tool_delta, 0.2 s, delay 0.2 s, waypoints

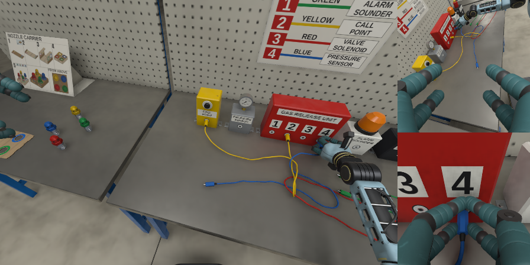R 503 533 426, 21 44 87, 97 0 -24, 0, tips 19 -2 131, 19 8 132, -19 11 130, -19 -14 130. L -307 176 209, 87 46 19, 1 36 -93, 51, tips 19 33 131, 19 -33 131, -19 -33 131, -19 33 131. Base. Head 0 48. Camera 1457, 0 74 67, 100 0 0

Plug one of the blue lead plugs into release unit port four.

R505501508500506500500t500524484i500464474m500469480r500532481 L500499501500500499501t500500500i500500500m500500500r500500500 B500500500
